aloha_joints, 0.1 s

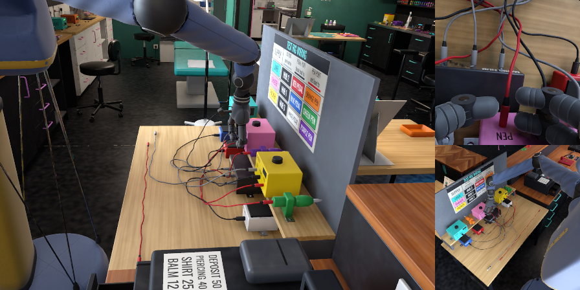R joints 80 50 -102 89 -63 -2 47, 802 -360 941, 5 15 -99, 15 98 15, 17, tips 0 -21 160, 15 18 160, -15 19 160. Torso joints 920. Base. Camera 304 -1469 1501, 32 85 -43, 94 -33 5
[1.389, 0.869, -1.774, 1.545, -1.094, -0.031, 0.815, 0.11, 0.000, -0.021, 0.160, 0.015, 0.018, 0.160, -0.015, 0.019, 0.160, 0.920, 0.000, 0.000, 0.000]

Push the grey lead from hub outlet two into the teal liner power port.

[1.402, 0.884, -1.764, 1.580, -1.115, -0.035, 0.833, 0.13, 0.000, -0.022, 0.158, 0.015, 0.021, 0.160, -0.015, 0.021, 0.160, 0.920, 0.000, 0.000, 0.000]
